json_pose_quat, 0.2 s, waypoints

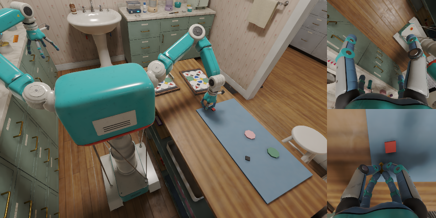R -90 -577 37, 0 0 -100, -70 72 0, 9, tips 0 -11 123, 12 0 123, 0 11 123, -12 0 122. L 498 282 274, 0 0 -100, 0 -100 0, 126, tips 0 73 123, 73 0 123, 0 -73 123, -73 0 123. Base. Camera -598 10 768, 60 -32 -74, -41 -91 6
{"right": {"position": [-0.090, -0.577, 0.037], "rotation": [0.000, 0.377, -0.926, 0.002], "gripper": 0.009, "thumb": [0.000, -0.011, 0.123], "index": [0.012, 0.000, 0.123], "middle": [0.000, 0.011, 0.123], "ring": [-0.012, 0.000, 0.122]}, "left": {"position": [0.498, 0.282, 0.274], "rotation": [0.000, -1.000, 0.000, 0.001], "gripper": 0.126, "thumb": [0.000, 0.073, 0.123], "index": [0.073, 0.000, 0.123], "middle": [0.000, -0.073, 0.123], "ring": [-0.073, 0.000, 0.123]}, "base": [0.000, 0.000, 0.000]}

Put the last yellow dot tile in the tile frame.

{"right": {"position": [-0.070, -0.582, 0.057], "gripper": 0.000, "thumb": [0.000, 0.001, 0.116], "index": [-0.008, 0.000, 0.111], "middle": [0.000, -0.009, 0.111], "ring": [0.005, 0.000, 0.112]}, "left": {"position": [0.499, 0.282, 0.274]}}
